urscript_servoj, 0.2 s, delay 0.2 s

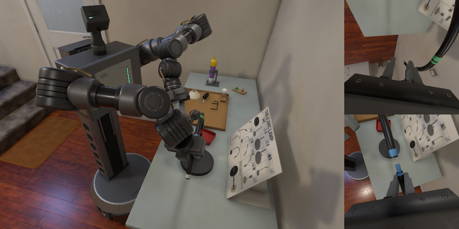R joints 122 19 -128 67 -44 52 -130, 665 -147 360, 4 47 -88, 95 24 17, 15. L joints 121 13 -98 115 -56 -15 -62, 539 -43 375, 55 -46 -69, 83 34 43, 33. Torso joints 709. Base. Camera 857 -533 863, -46 64 -62, 81 59 0
servoj([2.1289, 0.3280, -2.2265, 1.1672, -0.7728, 0.9154, -2.2682]) # right
rq_move(221) # right
servoj([2.1075, 0.2281, -1.7164, 2.0039, -0.9757, -0.2644, -1.0824]) # left
rq_move(179) # left
set_torso([0.709])
set_base([0.000, 0.000, 0.0000])

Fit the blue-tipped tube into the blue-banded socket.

servoj([2.1324, 0.3162, -2.2153, 1.1718, -0.7733, 0.9082, -2.2554]) # right
rq_move(255) # right
servoj([2.2662, 0.0063, -1.8260, 1.6853, -1.0721, -0.1499, -1.4728]) # left
set_base([0.000, 0.000, -0.0003])
